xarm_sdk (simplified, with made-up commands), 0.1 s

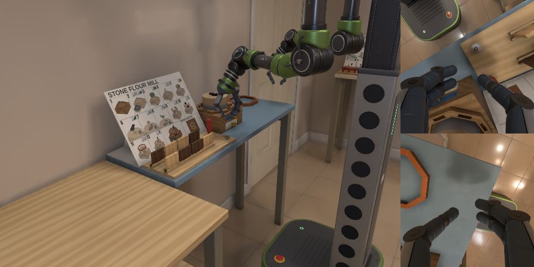R 435 -357 962, 0 0 -100, -93 -38 0, 26, tips 0 -22 146, 12 20 147, -12 21 147. L 414 167 938, 0 0 -100, 56 83 0, 31, tips 0 25 145, 12 -24 146, -12 -24 147. Base. Camera -306 1272 1387, 57 -73 -38, -79 -61 -3
right.set_servo_cartesian([435.2, -357.0, 962.0, -180.0, -0.1, -67.8])
right.set_gripper_position(172)
right.move_thumb(0.0, -21.9, 145.7)
right.move_index(11.5, 20.4, 146.5)
right.move_middle(-11.5, 21.0, 146.7)
left.set_servo_cartesian([414.2, 166.7, 937.8, -179.7, -0.1, 145.9])
left.set_gripper_position(212)
left.move_thumb(0.0, 24.8, 145.2)
left.move_index(11.5, -23.9, 146.1)
left.move_middle(-11.5, -23.6, 146.6)
base.move(0.0, 0.0, 0.0)

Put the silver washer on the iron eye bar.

right.set_servo_cartesian([435.3, -357.3, 961.9, -180.0, -0.1, -67.8])
right.set_gripper_position(174)
right.move_thumb(0.0, -22.5, 145.2)
right.move_index(11.5, 20.7, 146.6)
right.move_middle(-11.5, 21.5, 146.8)
left.set_servo_cartesian([399.0, 200.0, 891.3, -180.0, 0.2, 149.4])
left.set_gripper_position(214)
left.move_thumb(0.0, 25.1, 145.2)
left.move_index(11.5, -24.2, 146.2)
left.move_middle(-11.5, -24.0, 146.3)
